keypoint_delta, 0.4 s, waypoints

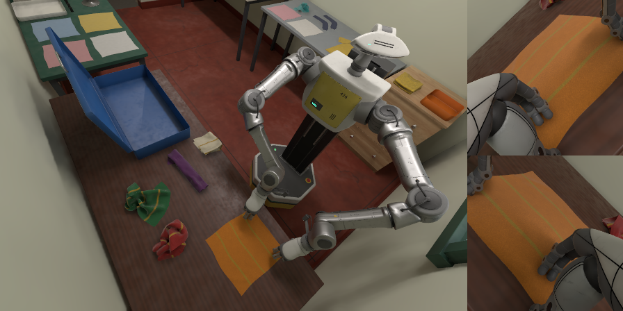R 229 976 311, 7 99 8, -62 10 -78, 41, tips 14 22 134, 25 79 135, 7 79 135, -11 43 71. L 358 976 141, 10 99 4, 91 -11 40, 41, tips 14 -22 134, 26 -80 136, 7 -79 135, -11 -44 72. Base. Camera 1776, 12 84 53, 99 -14 0

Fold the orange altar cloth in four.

R500501500503500503497501496t500501500i500500500m500500500r500500500 L501503500503499503495500499t500500500i500500500r500500500
